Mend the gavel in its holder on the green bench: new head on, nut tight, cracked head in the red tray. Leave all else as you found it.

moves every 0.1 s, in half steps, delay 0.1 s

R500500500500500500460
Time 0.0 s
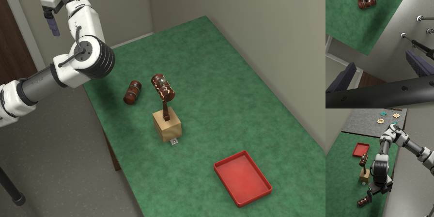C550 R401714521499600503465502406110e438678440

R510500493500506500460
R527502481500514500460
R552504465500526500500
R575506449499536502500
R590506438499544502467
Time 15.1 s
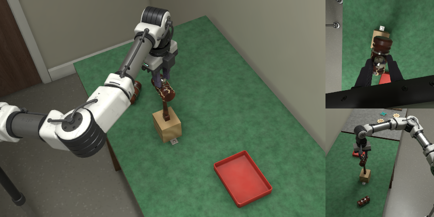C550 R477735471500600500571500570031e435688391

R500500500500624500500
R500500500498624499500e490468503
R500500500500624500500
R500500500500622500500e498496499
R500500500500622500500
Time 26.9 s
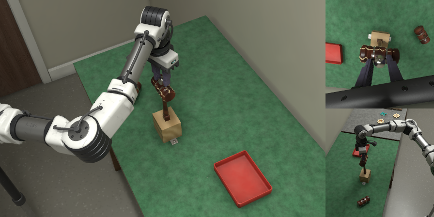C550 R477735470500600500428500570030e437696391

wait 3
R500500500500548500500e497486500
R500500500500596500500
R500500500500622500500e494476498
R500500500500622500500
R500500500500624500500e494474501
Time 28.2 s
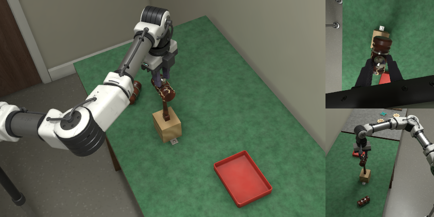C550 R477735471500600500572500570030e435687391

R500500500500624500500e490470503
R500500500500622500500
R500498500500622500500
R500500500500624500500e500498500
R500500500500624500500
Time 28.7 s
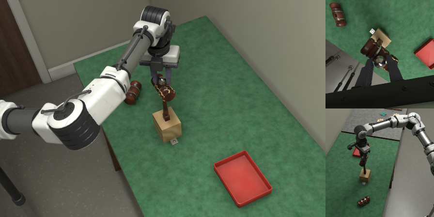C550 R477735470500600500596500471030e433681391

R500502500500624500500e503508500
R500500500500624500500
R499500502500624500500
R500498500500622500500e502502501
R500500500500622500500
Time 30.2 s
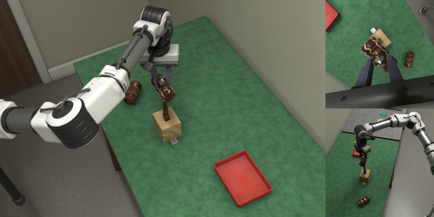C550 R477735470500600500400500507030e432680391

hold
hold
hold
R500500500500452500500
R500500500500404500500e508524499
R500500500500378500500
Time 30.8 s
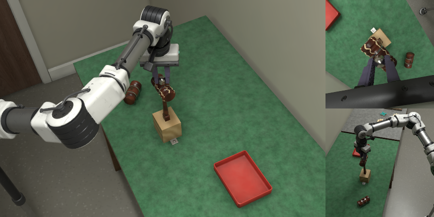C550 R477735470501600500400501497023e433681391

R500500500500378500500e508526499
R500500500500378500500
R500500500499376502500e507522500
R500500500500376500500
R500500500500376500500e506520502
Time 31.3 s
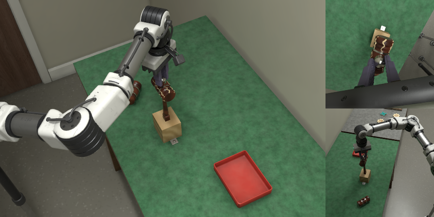C550 R477735470500600500454500411023e435688391

R500500500500376500500
R500500500500376500500e506520502
R500500500500378500500
R500502500500378500500e500498500
R500500500500376500500e496484499
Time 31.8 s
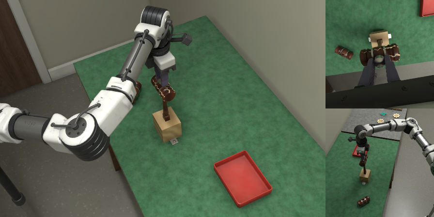C550 R477735470500600500556500417023e436694391

R500500500500376500500
R500502500500376500500e503510502
R500502500500376500500e498496499
R500502500500376500500e497486500
R500502500500376500500e500498500
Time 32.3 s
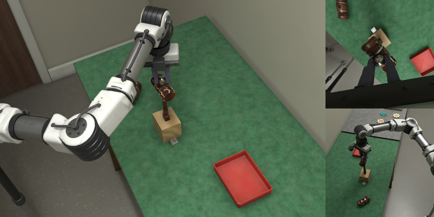C550 R477735470500600500600500510023e436693391

R500502500500376500500
R500500500500376500500e503508502
R500500500500378500500e497488500
R500502500500378500500e497488500
R500502500500376500500
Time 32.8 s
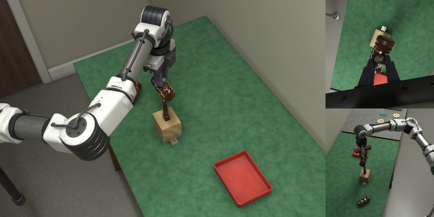C550 R477735470500600500539500592023e436692391

R500502500500376500500e504516501
R500500500500376500500
R500500500500384500510e505514504
R500502500500424500508
R500502500500468500500
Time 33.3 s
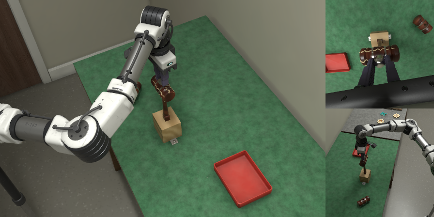C550 R477735470500600500439500579023e437695391

hold
hold
hold
hold
hold
R500500500500550500500
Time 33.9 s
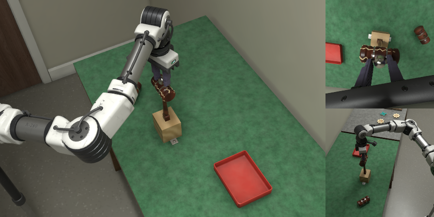C550 R477735470500600500428500570031e437696391

R500500500500600500500e497484500
R500500500500626500500
R500498500500628500500e494476498
R500500500500628500500
R500500500500630500500e493472500
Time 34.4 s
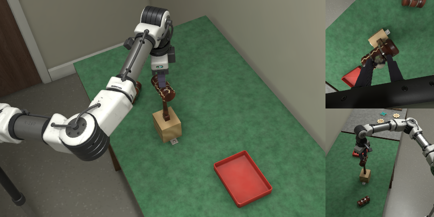C550 R478735470500600500508500600031e436693391

R500500500500628500500
R500498500500628500500e493474500
R500500500500628500500
R500500500500630500500e492472501
R500500500500630500500
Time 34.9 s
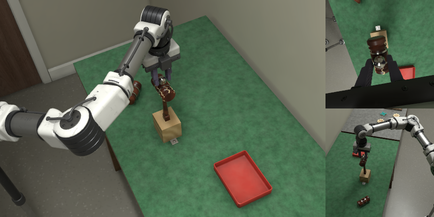C550 R477735470500600500593500536031e435687391

R500498500500628500500e489466501
R500500500500628500500
R500500500500628500500e496490499
R499500502500628500500
R500500500500628500500e499496502
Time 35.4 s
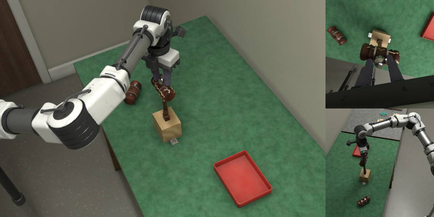C550 R477735470500600500573500432031e433681391

R500498500500628500500e501504498
R500500500500630500500
R500502500500630500500e501506498
R500500500500628500500
R500500500500628500500
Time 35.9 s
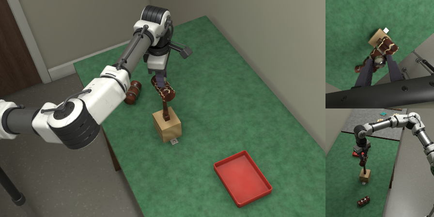C550 R477735470500600500471500404031e433681391

R500498500498620499470e501504498
R500500500500580500500
hold
hold
hold
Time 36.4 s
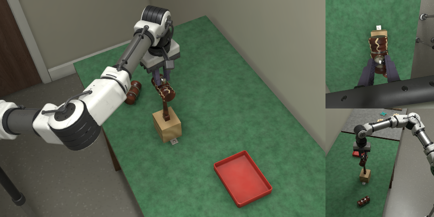C550 R477735470500600500417500445023e433682391

hold
R500500500498450499500
R500500500500400500500
R500500500500374500500e510532497
R500500500500372500500
R500500500500372500500e506522499
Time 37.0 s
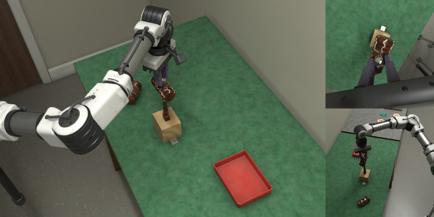C550 R477735470500600500458500409023e434686391

R500500500500372500500
R500500500500372500500e504520498
R500500500500370500500
R500500500500370500500e506520502
R500500500500372500500e500494503
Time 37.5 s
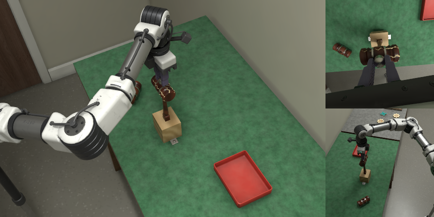C550 R477735470501600500563500422023e436692391

R500500500499372502500e496484499
R500500500499372502500
R500500500500372500500e503514500
R499500502502370501500e497492498
R499500502499370502500e497486500
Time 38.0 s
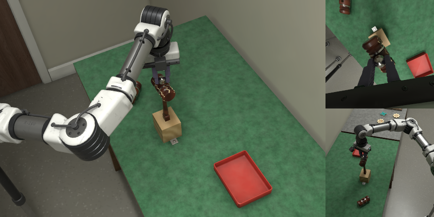C550 R478735470501600500598499522023e436693391

R500500500499372502500e502504501
R500500500499372502500e504518501
R500500500499372502500e499494502
R500500500500370500500e497488500
R500500500500372500500e500500500
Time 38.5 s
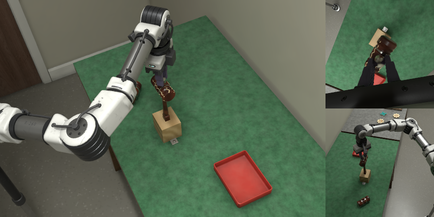C550 R477735470500600500523500597023e436693391

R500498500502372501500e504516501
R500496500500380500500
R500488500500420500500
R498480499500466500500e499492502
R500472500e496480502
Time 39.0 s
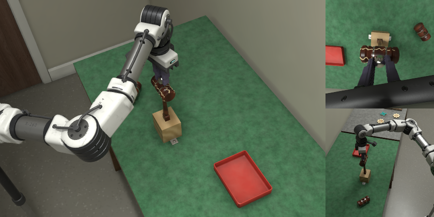C550 R477734470501600500430500572023e437695391

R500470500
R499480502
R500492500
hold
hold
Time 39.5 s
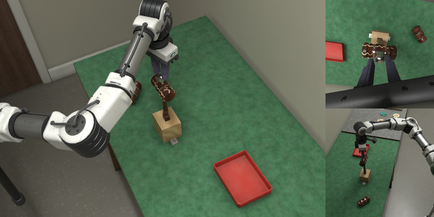C550 R477728470500600500428500570020e436692392

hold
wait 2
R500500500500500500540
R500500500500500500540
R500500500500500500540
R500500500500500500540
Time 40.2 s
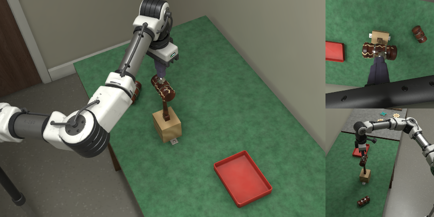C550 R478728470500600500429500570002e436692392

R500500500500500500534
hold
hold
hold
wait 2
R499500502498512496494
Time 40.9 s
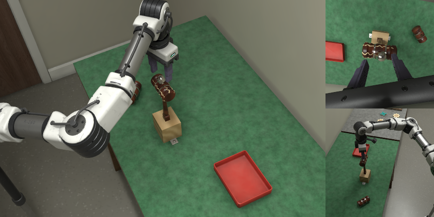C550 R478728470500600500429500570050e436692392

R497502500496526489500
R496502502492542481500
R496502502492554474500e492468501
R495502504493562470500
R493502502497566468500
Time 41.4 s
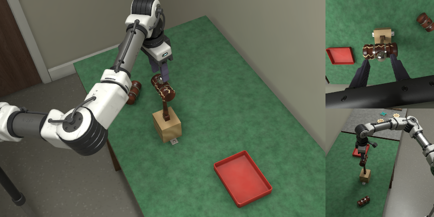C550 R477729471511599494450511586044e435688392

R495502504500566464500
R495502504504566462500e491466511
R494500505505564461500
R492500504508562460500
R493500502511556463500
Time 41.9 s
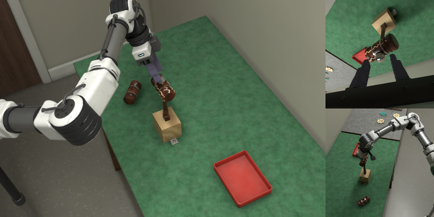C550 R475729472535592482509516598044e433680394

R494500501511548466500
R496498502510534475500
R498500503506522482500
R499500502
R500500500501504496500
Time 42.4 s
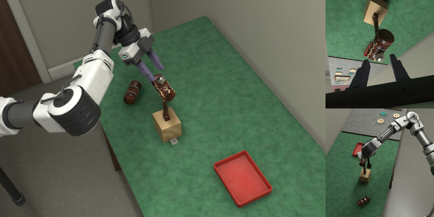C550 R474729472549583474546501589044e433677398

hold
hold
R506512495500498503492
R515522491502498504500e500508490
R517528491
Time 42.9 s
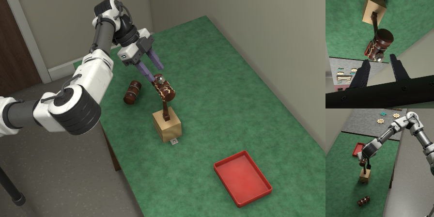C550 R474729472550582473547500588044e434677398

R515524494
R508516496
R504506498
hold
R500500500500498500464
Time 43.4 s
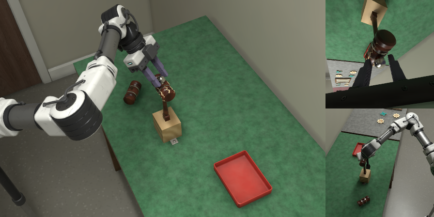C550 R477734470549583474547500588036e434679396

hold
hold
hold
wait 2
R499488502
R496474502
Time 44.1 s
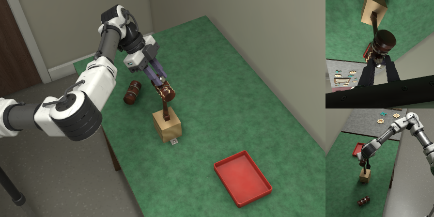C550 R477734471549583475546500589023e434679396

R495466504
R496468502
R497482500
hold
R500500500
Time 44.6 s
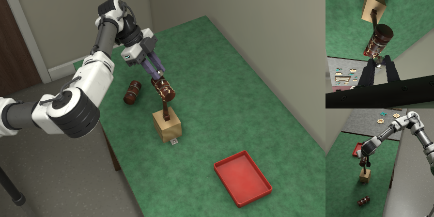C550 R476728471549583475546500589023e433677396

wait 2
R474500505502502504500
R446500511504502508500e499496502
R417504517507502513500e498496499
R401512517509502517500e501504498
R395534518511502521500e507520498
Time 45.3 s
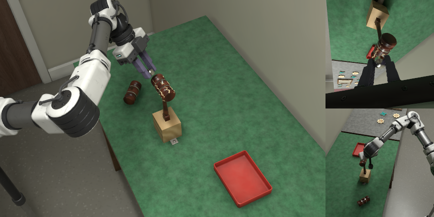C550 R467728473545586477547499588023e433676396

R403556518513502523500e512536497
R422580516513502523500e516550495
R443596512513502523500e519562492
R461608508510502523500e519570489
R476612505511502521500e514576485
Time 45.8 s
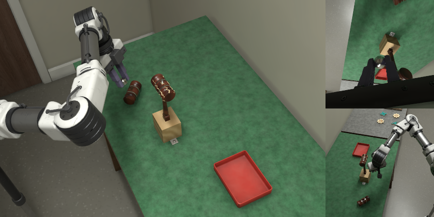C550 R445743477529595485548499587023e436685395

R488614503511502519500e509578482
R493614502509504517500e506576482
R496614502509502517500e503578487
R498612503511502516500
R498608503511502516500
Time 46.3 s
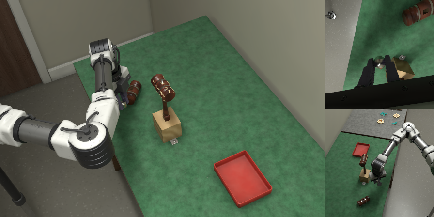C550 R442772478512599493550500586023e438705392

R496600502509502515500e493570487
R497582500506502512500e493552492
R497560500504502508500e495536496
R499544502e498522496
R500532500502500501500
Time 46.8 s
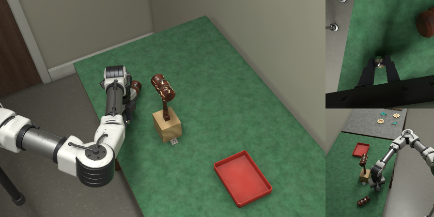C550 R441795478500600499552501586023e437721389

R500518500
hold
hold
R500504500499500502515
R500502500
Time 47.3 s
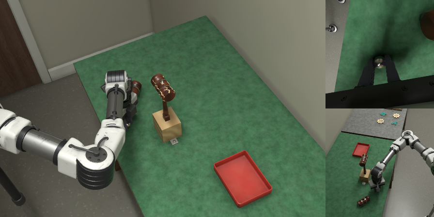C550 R441798479500600500552500586023e437722389

hold
R500502500500500500500
hold
hold
hold
